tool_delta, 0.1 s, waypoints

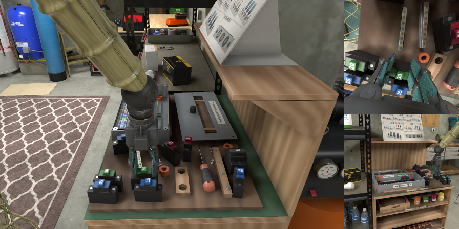R -74 480 533, 0 100 0, 100 0 5, 41. Camera 558, 0 50 86, 100 -1 0

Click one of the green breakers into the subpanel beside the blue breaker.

R504499468500500502489
